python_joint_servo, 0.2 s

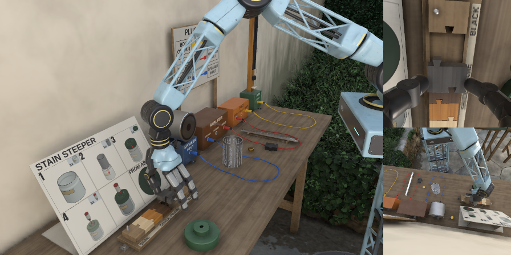R joints -1 58 26 89 -31 42 -119, 748 238 70, -4 1 -100, -94 35 4, 49, tips 0 -38 175, 30 95 176, 0 35 178, -30 95 176. Torso joints 650. Camera 452 1069 690, 21 -89 -40, -97 -22 -3
arm.servo_j([-0.022, 1.010, 0.450, 1.560, -0.541, 0.735, -2.082])
arm.gripper.move(0.049)
arm.move_thumb(0.000, -0.038, 0.175)
arm.move_index(0.030, 0.095, 0.176)
arm.move_middle(0.000, 0.035, 0.178)
arm.move_ring(-0.030, 0.095, 0.176)
torso.move(0.650)

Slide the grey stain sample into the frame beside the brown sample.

arm.servo_j([-0.022, 1.019, 0.449, 1.557, -0.541, 0.731, -2.081])
arm.gripper.move(0.034)
arm.move_thumb(0.000, -0.018, 0.170)
arm.move_index(0.030, 0.094, 0.176)
arm.move_middle(0.000, 0.005, 0.168)
